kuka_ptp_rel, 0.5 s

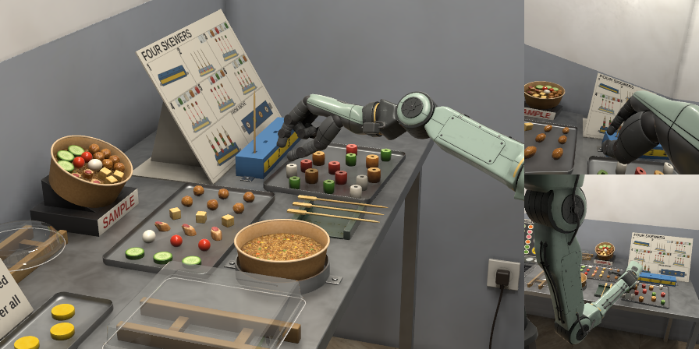R joints -5 0 102 39 -31 -18, 664 160 91, 51 47 -72, 80 4 59, 4, tips 19 40 149, 21 72 150, 8 53 89, -14 49 79. Torso joints 636. Base. Camera -542 1154 672, 73 -56 -38, -62 -79 -2

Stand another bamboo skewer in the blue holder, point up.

PTP_REL {A1 3.61, A2 -1.34, A3 0.57, A4 18.62, A5 -10.06, A6 -33.11}
GRIP(3.7)
